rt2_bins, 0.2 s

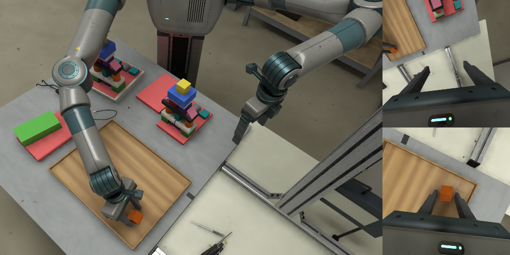R 790 -141 28, 9 25 -96, 93 -36 0, 55. L 599 222 333, 0 0 -100, -64 77 0, 110. Base. Camera 1069 -40 1015, -56 9 -82, 0 99 11

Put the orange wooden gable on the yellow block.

0 128 128 127 128 128 128 145 128 128 128 128 128 128 36 128 128 128
